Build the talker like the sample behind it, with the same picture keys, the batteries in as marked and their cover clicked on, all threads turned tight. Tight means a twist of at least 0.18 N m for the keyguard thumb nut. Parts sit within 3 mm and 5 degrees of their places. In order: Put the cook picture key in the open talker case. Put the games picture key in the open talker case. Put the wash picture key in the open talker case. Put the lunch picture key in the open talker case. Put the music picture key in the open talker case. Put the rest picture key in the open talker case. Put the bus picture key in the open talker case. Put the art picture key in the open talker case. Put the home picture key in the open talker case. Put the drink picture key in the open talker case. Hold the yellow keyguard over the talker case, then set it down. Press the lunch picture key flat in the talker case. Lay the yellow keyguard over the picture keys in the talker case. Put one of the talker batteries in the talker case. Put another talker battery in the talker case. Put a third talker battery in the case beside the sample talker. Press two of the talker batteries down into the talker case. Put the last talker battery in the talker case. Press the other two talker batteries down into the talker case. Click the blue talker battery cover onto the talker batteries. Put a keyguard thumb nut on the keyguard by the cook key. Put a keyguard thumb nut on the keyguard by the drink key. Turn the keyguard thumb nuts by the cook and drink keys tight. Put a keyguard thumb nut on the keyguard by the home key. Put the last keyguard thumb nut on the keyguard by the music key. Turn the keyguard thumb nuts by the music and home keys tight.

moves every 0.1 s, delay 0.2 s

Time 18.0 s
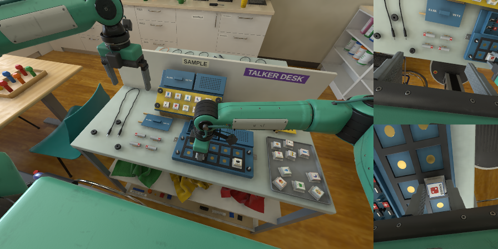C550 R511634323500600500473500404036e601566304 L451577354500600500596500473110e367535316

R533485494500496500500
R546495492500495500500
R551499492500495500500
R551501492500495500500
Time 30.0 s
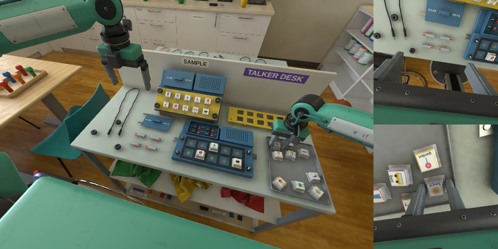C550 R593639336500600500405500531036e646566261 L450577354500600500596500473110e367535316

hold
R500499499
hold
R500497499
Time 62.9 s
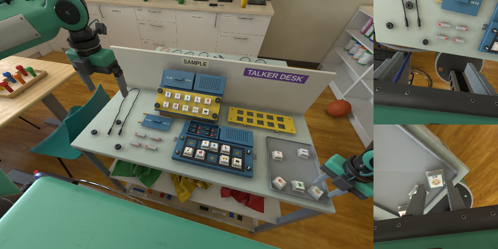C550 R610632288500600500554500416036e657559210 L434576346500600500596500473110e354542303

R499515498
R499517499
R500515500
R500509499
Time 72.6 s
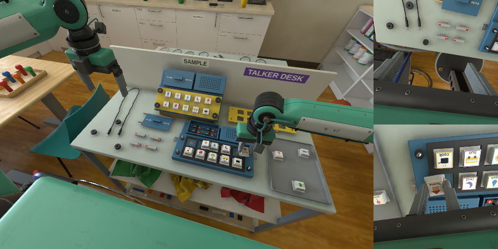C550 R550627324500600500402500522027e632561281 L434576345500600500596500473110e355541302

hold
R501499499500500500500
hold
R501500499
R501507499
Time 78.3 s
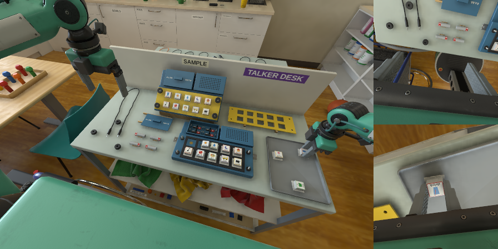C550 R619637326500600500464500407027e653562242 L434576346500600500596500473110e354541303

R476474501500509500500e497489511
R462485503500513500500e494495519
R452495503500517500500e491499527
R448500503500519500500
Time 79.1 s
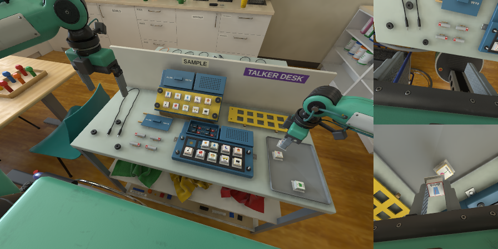C550 R587627330501600500430501428027e647558259 L434576346500600500596500473110e354541303

R448500504500519501500e476501537
R448500504500519500500e472501539
R448500504500519500500
R448499503500519500500
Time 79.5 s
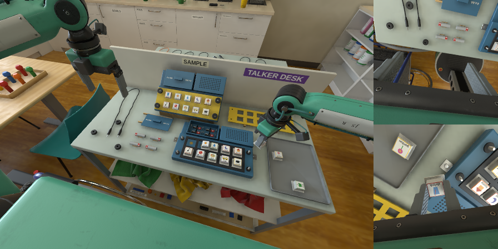C550 R565627332500600500413500450027e637559275 L434577346500600500596500473110e354542303

R448498504500519500500
R448500503500519500500
R449500503500519500500
R449500504501519500500
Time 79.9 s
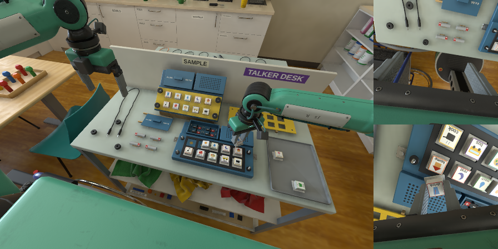C550 R542627334500600500403500476027e623561290 L434576345500600500596500473110e355541303

R448499504501519500500e459501528
R448499503500519500500
R450499503500518500500
R456500503501516501500
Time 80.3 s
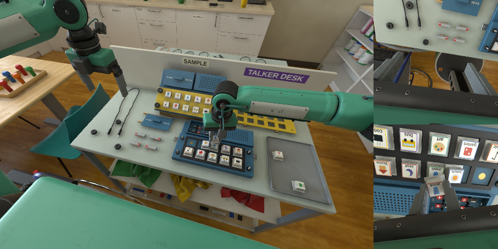C550 R520627336501600500400501504027e606561302 L434576345500600500596500473110e355541302

R463500503501514501500
R474499501500510500500
R485499500500506500500
R494499500
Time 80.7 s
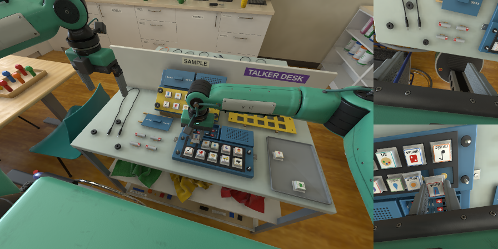C550 R504627338500600500403500524027e592563308 L434576345500600500596500473110e355541303

hold
hold
hold
hold
hold
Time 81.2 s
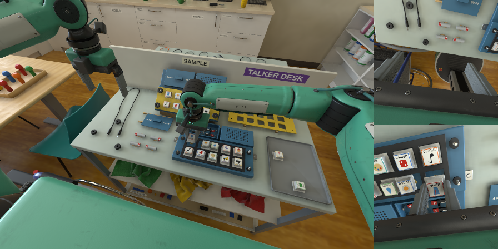C550 R502627338500600500403500526027e590563309 L434576345500600500596500473110e355541303

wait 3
R501507498
R501514498
R501516498
R500512498
R500506499
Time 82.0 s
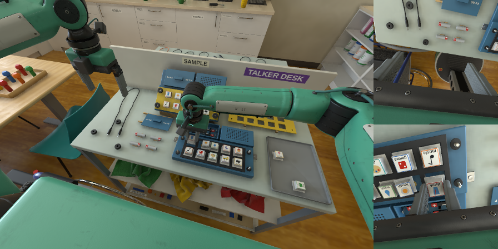C550 R502631338500600500403500526027e590566309 L434576345500600500596500473110e355541303

R501503499
hold
hold
R501500499500500500510
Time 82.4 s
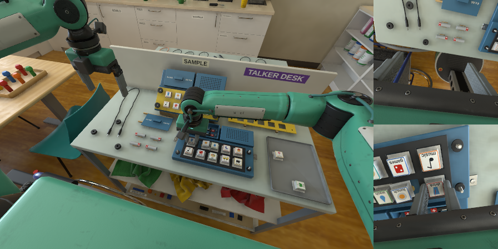C550 R502633338500600500403500526027e590567309 L434576345500600500596500473110e355541303

R501500499500500500509
hold
hold
R503492499
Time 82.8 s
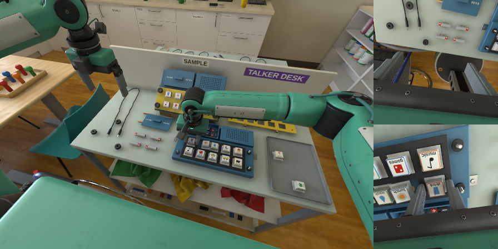C550 R502634338500600500403500526037e590567309 L434576345500600500596500473110e355541303

R506479501500499500500
R518476507500492500500
R534486514500482500500
R547496518500476500540
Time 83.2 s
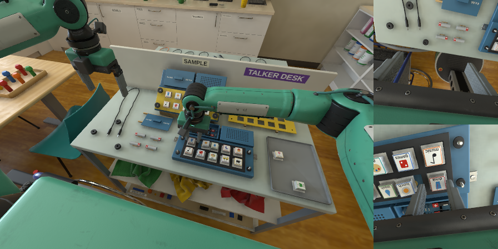C550 R506627339500600500402500521036e593563308 L434576345500600500596500473110e355541303

R551499521500474500540
R551500521501473500540
R551501521501473500540
R551501521500474500524
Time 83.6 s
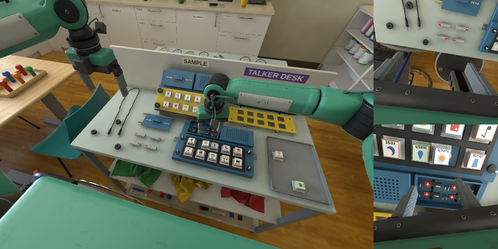C550 R526627348500600500401500485086e606562302 L434576345500600500596500473110e355541302

R550501521500474500500
R551501521500474500500
R551501521500474500500e518497487
R551500521501473500500
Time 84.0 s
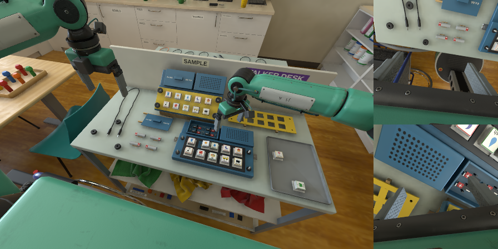C550 R547628357500600500414500449110e617562295 L434576345500600500596500473110e355541302

R550500522501473500500
R550501521500474500500
R550503521500474500500
R547506519501475500500
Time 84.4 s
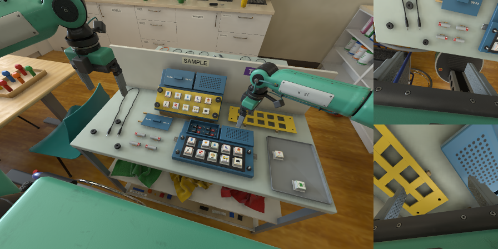C550 R569628366500600500440500420110e622561291 L434575345500600500596500473110e355541302

R541509516501478500500
R531509512500483500500
R520506508500489500500
R510503504501494500500
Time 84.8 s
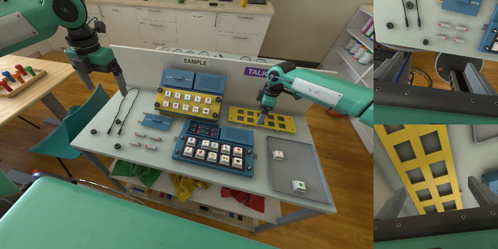C550 R586631373500600500468500405110e624563289 L434575345500600500596500473110e354541302

hold
R501500499
hold
hold
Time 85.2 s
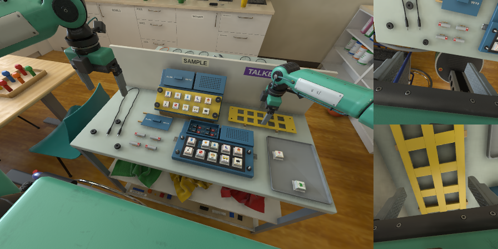C550 R589632375500600500473500404110e624564289 L434575345500600500596500473110e354541302

hold
hold
R499499499
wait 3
R500507497
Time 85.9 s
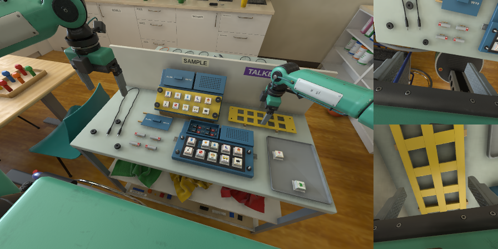C550 R589632375500600500473500404110e624564289 L434575345500600500596500473110e354541302

R500514495
R501516496
R501512498
R501507499
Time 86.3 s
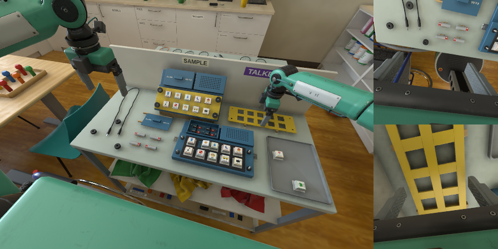C550 R589636374500600500473500404110e624566288 L434575345500600500596500473110e354541302

R500502499
hold
hold
R501499499500499500490
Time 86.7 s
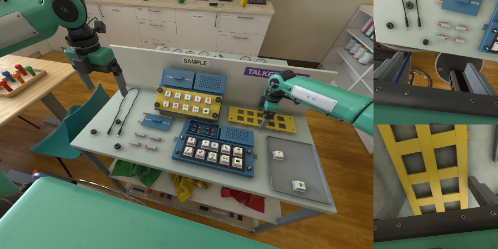C550 R589639374500600500473500404110e624567288 L434575345500600500596500473110e354541302

hold
R500499498500500500500
R500499498
R500497499
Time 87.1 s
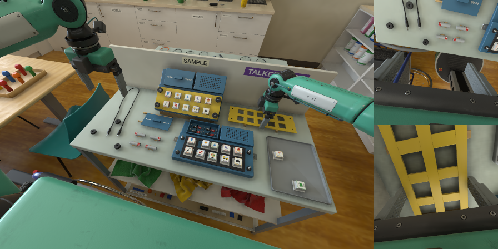C550 R589639374500600500474500403107e624567288 L434575345500600500596500473110e354541302

R500485498500500500504
R498472494
R493466482
R488469469e515481487
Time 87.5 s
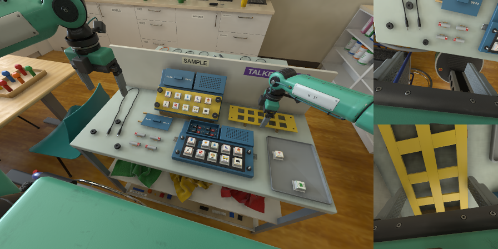C550 R588634373500600500474500404107e625564287 L434575345500600500596500473110e354541302

R483476458
R480483452
R477487450
R475488451
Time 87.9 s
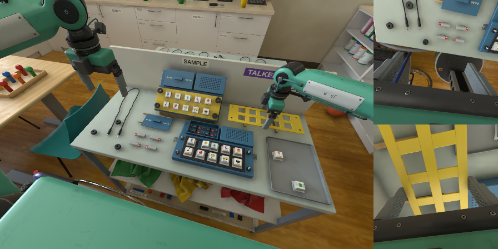C550 R581624357500600501474501404107e633558280 L434576345500600500596500473110e354541302

R470491454
R465494457
R458498464
R454502470499500500500
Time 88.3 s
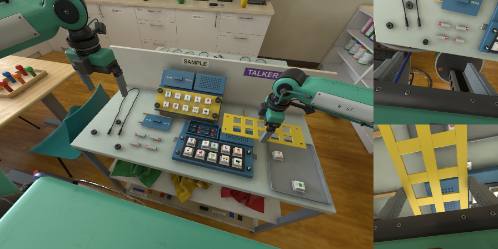C550 R569620339500600501474501404107e637557275 L434576345500600500596500473110e354541303

R450506477e478502526
R449509483e473502529
R448510488
R448511491
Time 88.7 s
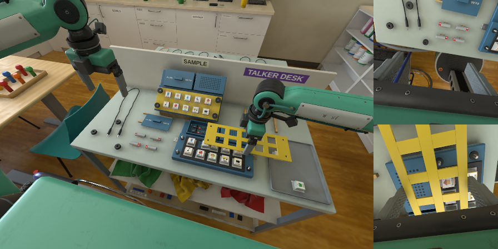C550 R548623329501600500473500404107e629558285 L434576346500600500596500473110e354541303

R454510492
R462509493
R474506495
R484503497
